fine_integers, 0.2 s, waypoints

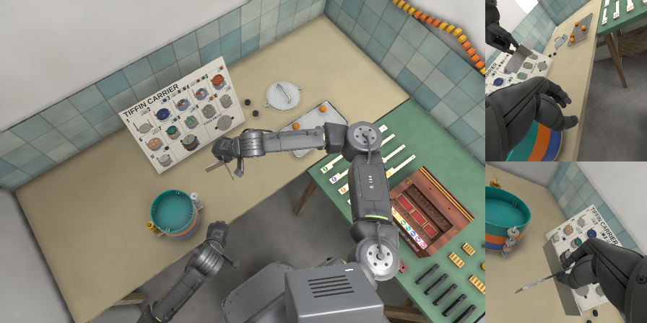R 559 -102 1029, 0 0 -100, 86 52 -1, 0, tips 12 29 104, 15 45 106, 5 37 56, -9 35 50, -17 31 46. L 363 31 931, 0 0 -100, -70 71 0, 24, tips 13 -21 104, 17 -57 105, 4 -58 105, -10 -58 102, -23 -60 92. Base. Camera 185 76 2026, 31 -21 -93, -57 -82 0
55933,-10202,102902,-15461,-27341,86,0,1239,2860,10434,1465,4550,10583,531,3658,5558,-863,3464,4954,-1691,3123,4647,36332,3113,93077,-11878,29061,-30,2418,1316,-2069,10411,1744,-5741,10542,366,-5754,10520,-1033,-5832,10207,-2267,-5982,9184,0,0,0

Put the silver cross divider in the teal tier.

54417,2271,102549,-8134,-30278,51,83,1346,3670,10188,1558,3672,10272,529,3659,5550,-884,3483,4908,-1627,3118,4674,36302,3090,93109,-11877,29065,-30,2433,1313,-2077,10411,1739,-5829,10480,368,-5765,10523,-1035,-5824,10230,-2283,-5921,9186,-37,64,-9
